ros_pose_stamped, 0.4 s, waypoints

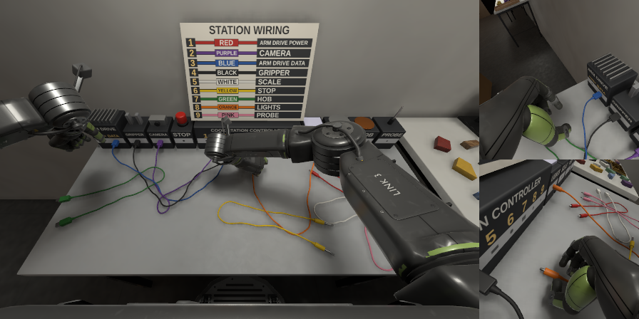R 521 -42 842, 29 0 -96, -1 -100 0, 11, tips 17 29 106, 18 66 108, 6 43 74, -10 40 66, -21 39 60. L 476 415 1028, 36 -4 -93, -8 -100 1, 16, tips 15 -25 124, 15 -69 125, 7 -44 74, -10 -40 65, -21 -39 59. Base. Head 0 51. Camera 99 3 1411, 62 0 -78, 0 -100 0
right_pose: {position: {x: 0.5213, y: -0.0419, z: 0.8416}, orientation: {x: 0.989, y: -0.005, z: 0.147, w: 0.001}}
right_gripper: {position: 0.0112}
right_thumb: {thumb_x: 0.0173, thumb_y: 0.0286, thumb_z: 0.1060}
right_index: {index_x: 0.0176, index_y: 0.0661, index_z: 0.1082}
right_middle: {middle_x: 0.0063, middle_y: 0.0434, middle_z: 0.0739}
right_ring: {ring_x: -0.0098, ring_y: 0.0402, ring_z: 0.0660}
right_little: {little_x: -0.0214, little_y: 0.0391, little_z: 0.0596}
left_pose: {position: {x: 0.4763, y: 0.4154, z: 1.0277}, orientation: {x: 0.982, y: -0.038, z: 0.182, w: 0.013}}
left_gripper: {position: 0.0158}
left_thumb: {thumb_x: 0.0147, thumb_y: -0.0253, thumb_z: 0.1242}
left_index: {index_x: 0.0151, index_y: -0.0686, index_z: 0.1254}
left_middle: {middle_x: 0.0066, middle_y: -0.0435, middle_z: 0.0736}
left_ring: {ring_x: -0.0101, ring_y: -0.0398, ring_z: 0.0654}
left_little: {little_x: -0.0213, little_y: -0.0388, little_z: 0.0594}
base: {forward: 0.0000, left: 0.0000, turn_left: 0.000}
head: {pan: 0.002, tilt: 0.897}

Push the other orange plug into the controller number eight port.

right_pose: {position: {x: 0.5316, y: -0.0463, z: 0.8194}, orientation: {x: 0.989, y: -0.005, z: 0.149, w: 0.001}}
right_gripper: {position: 0.0113}
right_thumb: {thumb_x: 0.0172, thumb_y: 0.0285, thumb_z: 0.1060}
right_index: {index_x: 0.0181, index_y: 0.0666, index_z: 0.1080}
right_middle: {middle_x: 0.0063, middle_y: 0.0439, middle_z: 0.0738}
right_ring: {ring_x: -0.0099, ring_y: 0.0402, ring_z: 0.0661}
right_little: {little_x: -0.0207, little_y: 0.0388, little_z: 0.0597}
left_pose: {position: {x: 0.4764, y: 0.4151, z: 1.0277}, orientation: {x: 0.982, y: -0.037, z: 0.182, w: 0.013}}
left_gripper: {position: 0.0159}
left_thumb: {thumb_x: 0.0148, thumb_y: -0.0254, thumb_z: 0.1242}
left_index: {index_x: 0.0150, index_y: -0.0687, index_z: 0.1253}
left_middle: {middle_x: 0.0066, middle_y: -0.0437, middle_z: 0.0734}
left_ring: {ring_x: -0.0102, ring_y: -0.0399, ring_z: 0.0652}
left_little: {little_x: -0.0211, little_y: -0.0395, little_z: 0.0586}
